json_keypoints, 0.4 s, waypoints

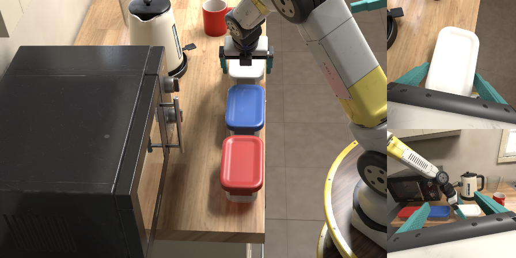R 437 -113 310, 63 75 -23, 78 -62 13, 110. L 641 38 54, 32 -31 -89, -71 -71 0, 110. Camera -299 918 1016, 60 -43 -68, -63 -77 -7
{"right": {"points": [362.1, -202.9, 337.5, 386.7, -73.4, 302.3, 487.9, -153.4, 318.6]}, "left": {"points": [603.1, 76.0, 161.3, 595.1, -7.7, 53.8, 687.0, 84.3, 54.0]}}

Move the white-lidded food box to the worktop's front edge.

{"right": {"points": [361.8, -202.9, 337.5, 386.5, -73.4, 302.3, 487.6, -153.4, 318.7]}, "left": {"points": [585.9, 79.3, 230.1, 578.1, -4.4, 122.6, 669.9, 87.7, 122.9]}}
